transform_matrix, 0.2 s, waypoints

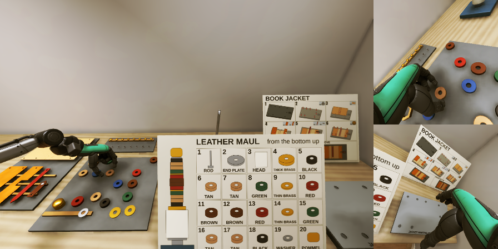R 379 -425 251, 0 0 -100, 97 -26 0, 96, tips 15 -12 123, 21 106 124, 4 106 125, -13 107 122, -28 104 102. L 544 350 37, -9 -14 -99, -89 45 2, 24, tips 15 -19 124, 15 -74 126, 7 -43 74, -10 -41 66, -21 -39 59. Base. Camera 157 6 466, 87 6 -49, 7 -100 -1
right matrix: 0.261 0.965 -0.004 0.379 0.965 -0.261 0.001 -0.425 0.000 -0.005 -1.000 0.251; gripper: 0.096; thumb: 0.015 -0.012 0.123; index: 0.021 0.106 0.124; middle: 0.004 0.106 0.125; ring: -0.013 0.107 0.122; little: -0.028 0.104 0.102
left matrix: -0.445 -0.891 -0.090 0.544 -0.880 0.454 -0.142 0.350 0.168 0.016 -0.986 0.037; gripper: 0.024; thumb: 0.015 -0.019 0.124; index: 0.015 -0.074 0.126; middle: 0.007 -0.043 0.074; ring: -0.010 -0.041 0.066; little: -0.021 -0.039 0.059
base: 0.000 0.000 0.000

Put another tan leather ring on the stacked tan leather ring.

right matrix: 0.260 0.965 -0.004 0.379 0.965 -0.260 0.002 -0.425 0.000 -0.005 -1.000 0.251
left matrix: -0.445 -0.891 -0.090 0.543 -0.880 0.453 -0.143 0.350 0.168 0.016 -0.986 0.032; index: 0.015 -0.074 0.125
